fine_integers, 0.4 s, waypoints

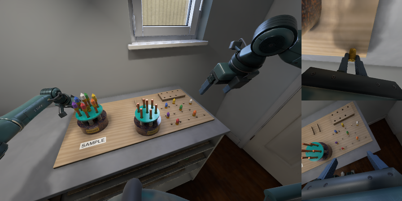R 429 -306 285, 44 -1 -90, -3 -100 0, 90. L 706 389 45, 52 -6 -85, 11 99 0, 20. Base. Head -8 36. Camera 116 -12 494, 80 -11 -59, -14 -99 0
42866,-30620,28547,30524,-412,7136,9028,70585,38853,4496,1451,25857,-432,1982,0,0,0,-1381,6339

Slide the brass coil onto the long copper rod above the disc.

42861,-30623,28550,30523,-412,7137,9028,68546,34418,19910,2246,25762,-622,1392,8,15,-3,-1398,6341
